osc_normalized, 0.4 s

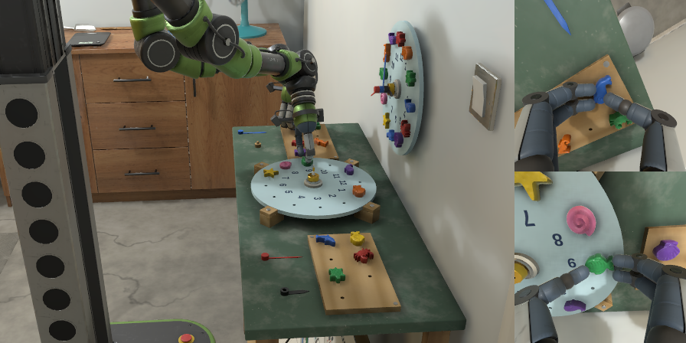R 497 115 47, 7 0 -100, -3 100 0, 29, tips 0 -23 128, 12 24 131, -12 23 131. L 499 403 23, 4 5 -100, 60 80 7, 10, tips 0 13 130, 12 -14 131, -12 -13 131. Base. Camera 277 -1315 728, 6 89 -44, 100 -7 -1

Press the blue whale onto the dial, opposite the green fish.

[0.000, -0.141, 0.192, 0.000, 0.000, 0.000, 0.36, 0.000, -0.026, 0.003, 0.000, 0.021, 0.000, 0.000, 0.032, 0.000, 0.000, 0.000, 0.000, 0.000, 0.000, 0.000, 1.00, 0.000, -0.023, -0.020, 0.000, 0.017, -0.010, 0.000, 0.019, -0.011, 0.000, 0.000, 0.000]
